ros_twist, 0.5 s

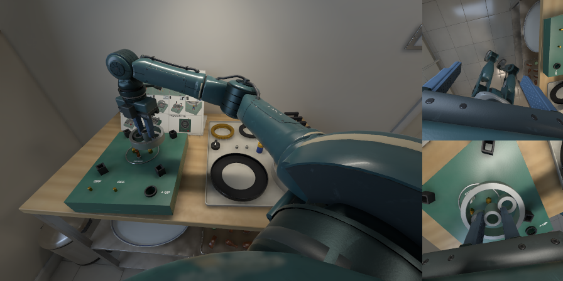R 555 -169 1018, 0 0 -100, -89 -45 0, 29. L 310 251 1210, 0 0 -100, 34 -94 0, 110. Base. Head -41 40. Camera 94 -56 1334, 58 -50 -64, -65 -76 0

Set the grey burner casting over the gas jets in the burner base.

right_twist: {linear: {x: 0.046, y: 0.043, z: -0.081}, angular: {x: 0.00, y: 0.00, z: 0.00}}
right_gripper: {position: 0.000}
left_twist: {linear: {x: 0.000, y: 0.000, z: 0.000}, angular: {x: 0.00, y: 0.00, z: 0.00}}
left_gripper: {position: 0.110}
cmd_vel: {linear: {x: 0.000, y: 0.000}, angular: {z: 0.000}}
head: {pan: 0.00, tilt: 0.00}
